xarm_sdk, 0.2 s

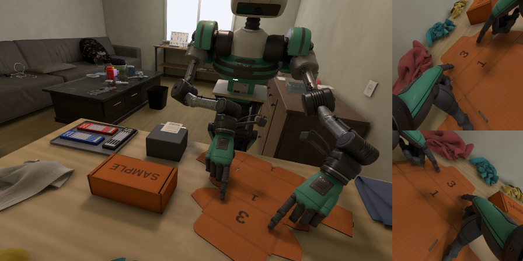R 612 13 2, 0 11 -99, 100 -5 0, 96, tips 14 -33 112, 24 129 111, 6 44 74, -10 40 67, -22 39 60. L 686 197 3, -6 -8 -99, -77 63 0, 96, tips 14 31 114, 24 -129 111, 6 -44 74, -10 -40 66, -21 -39 60. Base. Camera 1093 17 412, -86 -19 -46, -26 96 8
right.set_servo_cartesian([611.5, 12.8, 1.9, -179.9, -6.1, 87.0])
right.set_gripper_position(850)
right.move_thumb(13.7, -32.8, 112.4)
right.move_index(24.1, 129.2, 111.1)
right.move_middle(5.8, 43.8, 74.2)
right.move_ring(-9.9, 39.6, 67.3)
right.move_little(-21.9, 39.0, 60.5)
left.set_servo_cartesian([686.2, 197.4, 3.0, -179.9, -5.8, -129.2])
left.set_gripper_position(850)
left.move_thumb(13.8, 31.4, 113.6)
left.move_index(24.0, -129.2, 111.1)
left.move_middle(6.1, -43.9, 74.2)
left.move_ring(-9.8, -40.2, 66.2)
left.move_little(-21.4, -38.7, 60.2)
base.move(0.0, 0.0, 0.0)

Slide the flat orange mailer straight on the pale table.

right.set_servo_cartesian([608.5, 12.0, -6.4, -180.6, -5.9, 88.1])
right.set_gripper_position(783)
right.move_thumb(14.7, -25.1, 117.1)
right.move_index(24.0, 129.6, 111.2)
right.move_middle(5.8, 43.5, 74.8)
right.move_ring(-9.9, 39.6, 67.1)
right.move_little(-21.8, 39.0, 60.4)
left.set_servo_cartesian([679.3, 198.5, -5.8, -179.1, -6.0, -128.1])
left.set_gripper_position(771)
left.move_thumb(16.4, 24.1, 118.0)
left.move_index(24.0, -129.6, 111.2)
left.move_middle(6.3, -43.5, 74.8)
left.move_ring(-9.6, -40.1, 66.1)
left.move_little(-21.2, -38.7, 60.1)
